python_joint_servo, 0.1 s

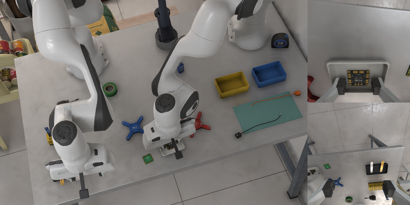R joints 0 20 0 106 0 54 0, 694 -360 1088, 0 0 -100, 0 -100 0, 80. L joints 34 42 9 108 -12 31 63, 515 -71 871, 0 0 -100, 20 -98 0, 42. Camera 1377 -111 2466, -55 0 -83, 15 98 -10
right.servo_j([0.000, 0.352, -0.001, 1.842, 0.000, 0.949, 0.000])
right.gripper.move(0.080)
left.servo_j([0.597, 0.734, 0.159, 1.879, -0.203, 0.541, 1.094])
left.gripper.move(0.042)

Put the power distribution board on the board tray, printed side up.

left.servo_j([0.589, 0.673, 0.171, 1.898, -0.190, 0.582, 1.087])
